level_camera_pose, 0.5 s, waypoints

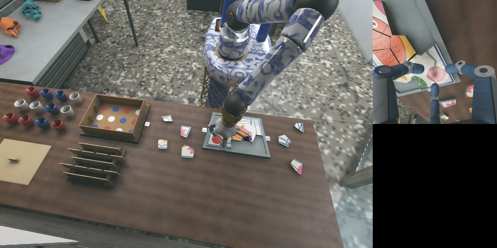R 152 710 364, -2 100 2, -92 -1 -40, 46, tips 0 -31 134, 27 15 134, -27 16 134. Base. Camera 753, 0 85 53, 100 0 0
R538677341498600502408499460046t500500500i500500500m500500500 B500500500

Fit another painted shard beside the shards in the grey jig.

R501677360499600501401499514049t500499500i502501500m498500499
